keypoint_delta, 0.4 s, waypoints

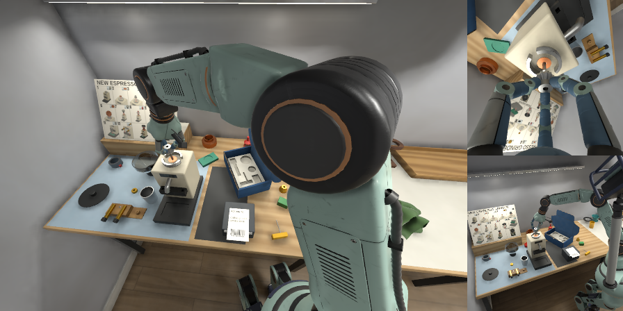R -235 377 407, -26 95 19, -93 -19 -31, 18, tips 0 -17 146, 15 8 146, -15 9 147. Base. Camera 1462, 0 72 69, 100 0 0

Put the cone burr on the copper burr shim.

R501502500488497496516504505t500512494i482493490m516491491 B500500500
